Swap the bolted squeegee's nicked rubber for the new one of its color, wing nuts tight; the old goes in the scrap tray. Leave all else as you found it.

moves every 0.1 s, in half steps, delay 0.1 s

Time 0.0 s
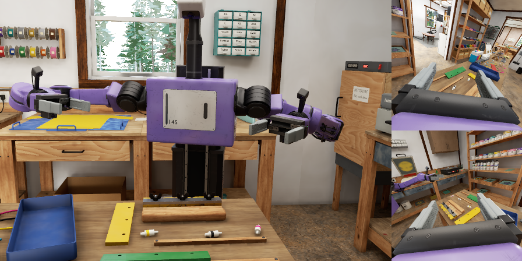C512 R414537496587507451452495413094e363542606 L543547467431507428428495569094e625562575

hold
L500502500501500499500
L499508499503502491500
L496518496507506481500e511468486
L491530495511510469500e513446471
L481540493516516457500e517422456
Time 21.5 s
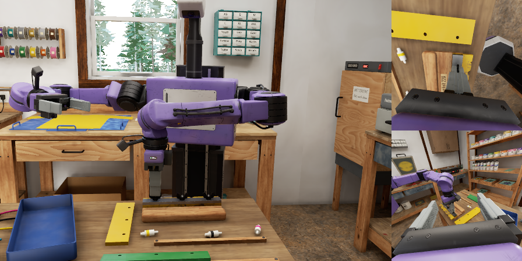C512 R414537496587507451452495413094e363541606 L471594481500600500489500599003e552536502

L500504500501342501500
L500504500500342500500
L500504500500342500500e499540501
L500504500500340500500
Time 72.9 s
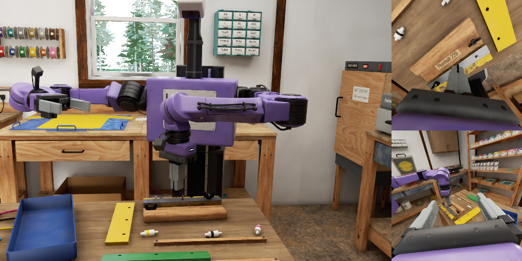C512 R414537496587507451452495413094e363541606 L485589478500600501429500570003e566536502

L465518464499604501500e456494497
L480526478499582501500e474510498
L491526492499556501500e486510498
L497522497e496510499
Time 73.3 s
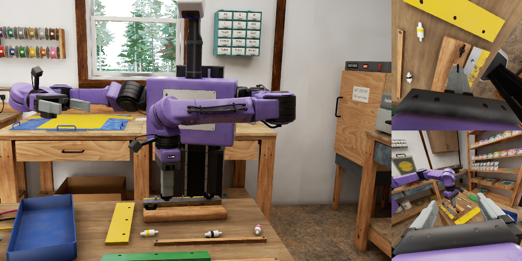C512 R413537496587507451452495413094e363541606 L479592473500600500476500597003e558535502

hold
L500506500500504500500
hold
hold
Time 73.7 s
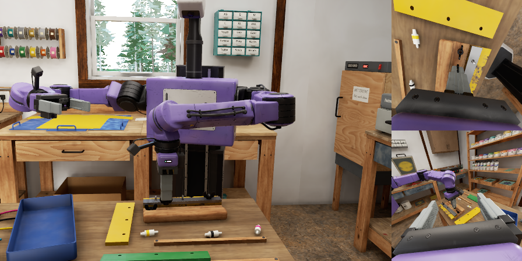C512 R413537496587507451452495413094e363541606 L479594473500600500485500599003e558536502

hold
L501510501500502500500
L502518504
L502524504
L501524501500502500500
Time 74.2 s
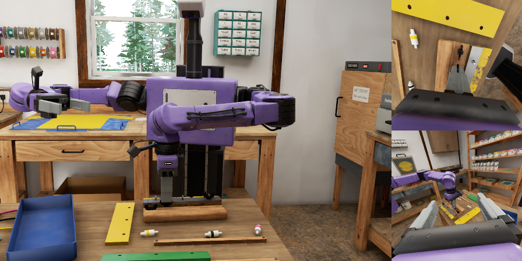C512 R413537496587507451452495413094e363541606 L479596473500600500486500599003e558536502

L500518500
hold
hold
hold
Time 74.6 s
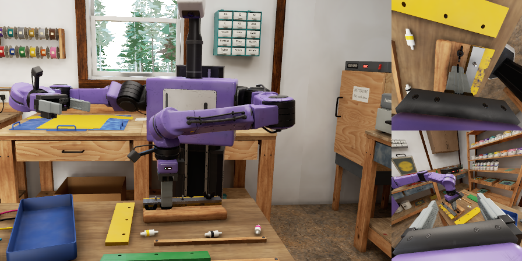C512 R414537496587507451452495413094e363541606 L479599473500600500486500599003e558538502

L500500500500500500515
hold
hold
hold
L501488501
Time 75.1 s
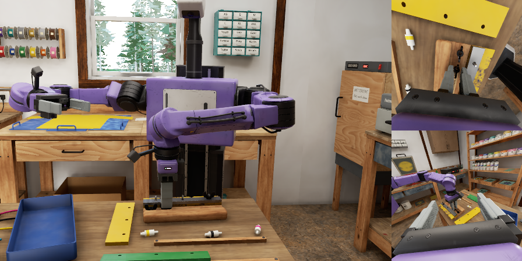C512 R413537496587507451452495413094e363541606 L479599473500600500486500599018e558538502

L501468501
L511452505500500500526
L529450513
L557458527
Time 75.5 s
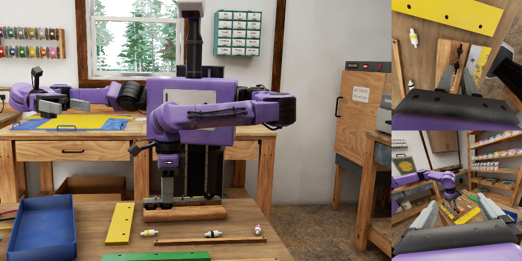C512 R413537496587507451452495413094e363541606 L480594473500600500486500599041e558536502

L589466537
L610472547
L619474552
L609478551
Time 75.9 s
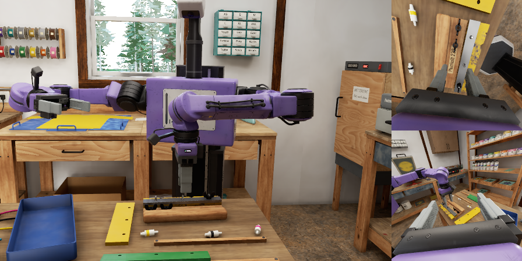C512 R413537496587507451452495413094e363541606 L494588479500600500486500599044e571532504

L587482542
L559490528
L533498515
L514504505
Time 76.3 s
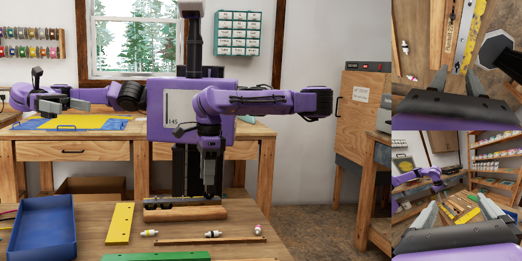C512 R414537496587507451452495413094e363541606 L507585485500600500486500599044e587531509

hold
hold
hold
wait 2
L501520501e503516500
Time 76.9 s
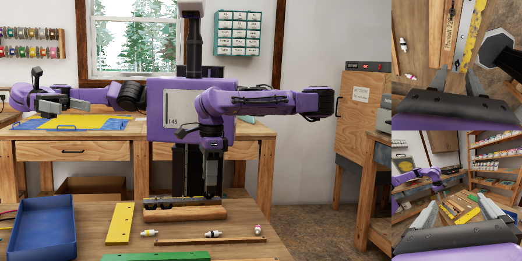C512 R414537496587507451452495413094e363541606 L508586485500600500486500599044e589531510

L502538504500498500500e501524499
L502550504e506530500
L501546501
L500534500
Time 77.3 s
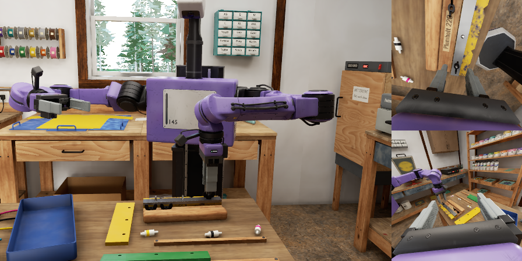C512 R414537496587507451452495413094e363541606 L508591486500600500486500599044e589534510

L500520500
hold
L500504500500500500460
L500502500500500500460
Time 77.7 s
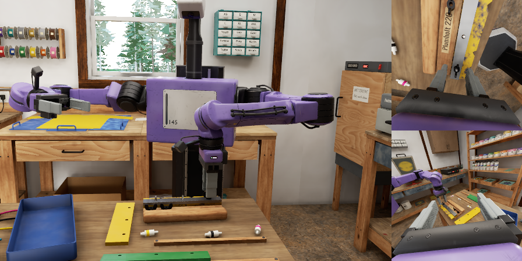C512 R413537496587507451452495413094e363541606 L508595486500600500486500599044e589536509

L500500500500500500464
hold
L500500500
L500506500
L500512500500498500500
L500516500500492500500
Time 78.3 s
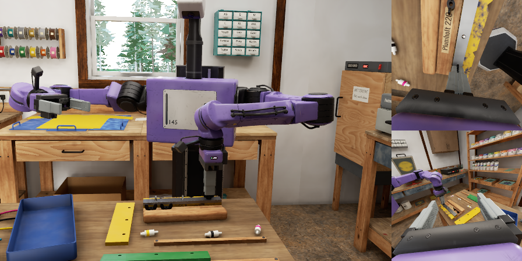C512 R414537496587507451452495413094e363541606 L508595486500600500486500599003e589536509

L500520500500482500500
L500520500500462500500
L500520500501442501500
L500518500501420501500
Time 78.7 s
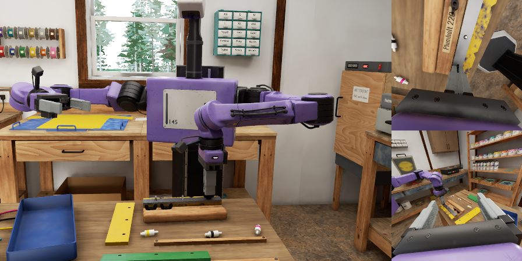C512 R414537496587507451452495413094e363541606 L508595486500600499478501597003e589536509

L500516500501404501500
Re500498500 L500510500501398501500e501528501
L500506500501402501500
L501504499500430500500
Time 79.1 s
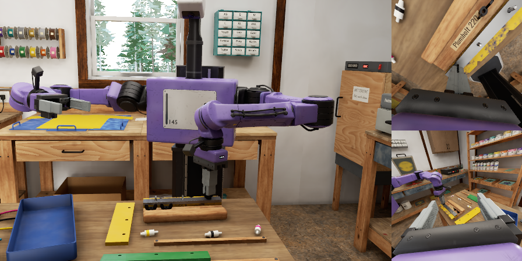C512 R414537496587507451452495413094e363541606 L508595486500600500435500576003e589539509

L501504499500460500500
hold
hold
hold
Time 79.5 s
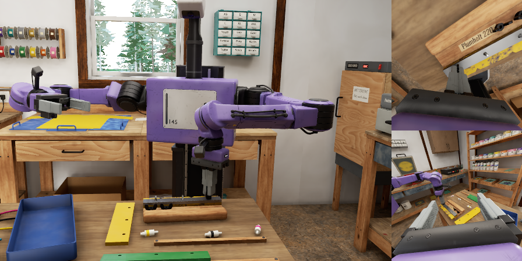C512 R413537496587507451452495413094e363541606 L508595486500600500416500554003e589541510

hold
L501502499500454500500
L501502499500410500500
L501504499500374500500
